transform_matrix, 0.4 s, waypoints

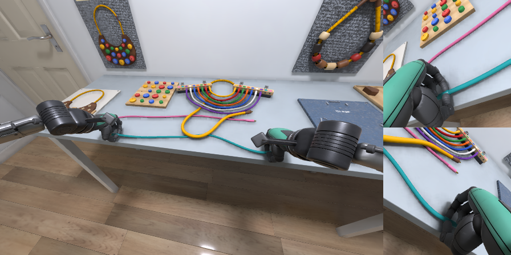R 506 -159 4, 5 0 -100, 100 0 5, 0, tips 17 38 105, 19 56 108, 6 45 63, -10 43 56, -22 41 51. L 516 372 5, 5 1 -100, -99 -16 -5, 0, tips 16 -38 105, 19 -55 108, 6 -45 63, -10 -43 56, -22 -42 51. Base. Head 10 27. Camera 217 16 380, 71 16 -69, 17 -98 -5
right matrix: -0.003 0.999 0.046 0.506 1.000 0.003 -0.001 -0.159 -0.001 0.046 -0.999 0.004; gripper: 0.000; thumb: 0.017 0.038 0.105; index: 0.019 0.056 0.108; middle: 0.006 0.045 0.063; ring: -0.010 0.043 0.056; little: -0.022 0.041 0.051
left matrix: 0.162 -0.985 0.050 0.516 -0.987 -0.162 0.009 0.372 -0.001 -0.051 -0.999 0.005; gripper: 0.000; thumb: 0.016 -0.038 0.105; index: 0.019 -0.055 0.108; middle: 0.006 -0.045 0.063; ring: -0.010 -0.043 0.056; little: -0.022 -0.042 0.051
base: 0.000 0.000 0.000
head: 0.178 0.474

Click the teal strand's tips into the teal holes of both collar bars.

right matrix: 0.024 0.998 0.051 0.480 1.000 -0.023 -0.009 -0.165 -0.008 0.051 -0.999 0.003; thumb: 0.021 0.061 0.089; index: 0.024 0.033 0.090; little: -0.021 0.041 0.051
left matrix: 0.062 -0.997 0.053 0.488 -0.998 -0.061 0.006 0.378 -0.003 -0.053 -0.999 0.005; thumb: 0.021 -0.061 0.089; index: 0.024 -0.033 0.090; middle: 0.006 -0.044 0.063; ring: -0.010 -0.044 0.055; little: -0.021 -0.041 0.051
head: 0.179 0.475
